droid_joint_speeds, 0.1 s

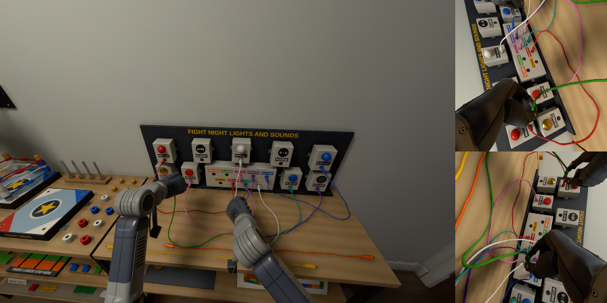R joints 7 21 -53 107 -24 -71 -23, 522 -29 110, 66 -47 -58, 59 81 2, 1, tips 13 35 125, 16 58 126, 7 44 65, -11 42 57, -22 41 52. L joints 17 23 -9 113 15 -75 -80, 564 262 170, 66 50 -55, -55 83 9, 2, tips 14 -35 124, 17 -58 125, 6 -45 65, -10 -42 57, -22 -41 52. Torso joints 544. Base. Camera 122 8 627, 84 7 -54, 8 -100 0

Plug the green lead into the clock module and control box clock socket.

[-0.14, 0.30, -0.02, -0.11, 0.61, 0.21, -0.34, 0.99, -0.001, 0.011, 0.001, 0.000, 0.000, 0.000, 0.000, 0.000, 0.000, 0.000, 0.000, 0.000, 0.000, 0.000, 0.000, -0.13, 0.49, -0.12, -0.33, 0.40, -0.27, -0.21, 1.00, 0.000, 0.000, 0.000, 0.000, 0.000, 0.000, 0.000, 0.000, 0.000, 0.000, 0.000, 0.000, -0.007, -0.007, 0.012, -0.001, 0.000, 0.000, 0.00]
